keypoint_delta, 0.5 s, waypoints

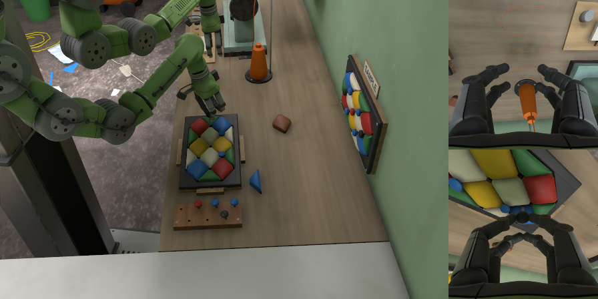R -86 821 1079, 19 98 12, -55 0 84, 17, tips 18 -18 147, 18 16 147, -18 6 143, -18 -7 143. L -83 775 1394, 7 99 7, -1 -7 100, 46, tips 18 31 146, 18 -31 147, -18 -31 146, -18 31 146. Base. Camera 1704, -4 68 73, 100 6 0

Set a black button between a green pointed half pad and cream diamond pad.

R502517512494500520508500493t500509497i500486494m500497499r500502498 L500500499500500496500499505t500500500i500500500m500501500r500500500 B500500500
